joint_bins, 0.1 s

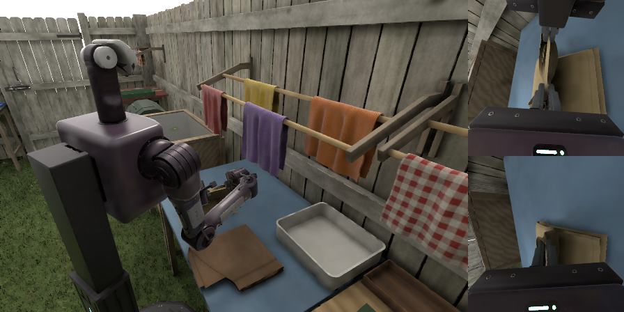R joints 9 -3 6 94 -69 -52 97, 546 -62 118, 45 57 -69, -32 -62 -72, 3. L joints 63 11 -122 103 38 -105 32, 436 -4 116, 79 25 -56, -32 -61 -72, 7. Torso joints 803. Base. Camera -315 -677 811, 74 51 -44, 56 -83 -1

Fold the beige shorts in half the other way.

128 128 128 128 129 128 128 0 128 128 128 128 128 128 128 11 128 124 120 128
